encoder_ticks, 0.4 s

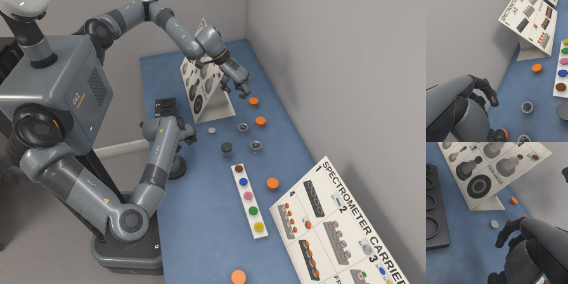R joints 50 41 -72 120 -146 59 -138, 357 77 885, 3 1 -100, 63 78 2, 25, tips 17 18 108, 27 75 109, 6 44 75, -13 40 66. L joints 40 79 -46 128 59 -56 40, 551 198 1035, 0 0 -100, -92 40 0, 22, tips 18 -19 108, 26 -73 109, 6 -44 75, -13 -40 67. Torso joints 710. Camera 561 -609 1768, -9 62 -78, 100 7 -6
2616,2514,1224,3409,381,2717,474,25,17,18,108,27,75,109,6,44,75,-13,40,66,2498,2951,1530,3501,2715,1407,2502,22,18,-19,108,26,-73,109,6,-44,75,-13,-40,67,710

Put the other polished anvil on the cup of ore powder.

2659,2332,1232,3165,397,2671,416,25,17,18,108,26,75,109,6,44,74,-13,40,66,2497,2951,1530,3500,2715,1409,2501,23,18,-20,108,27,-73,109,6,-43,74,-13,-40,67,711
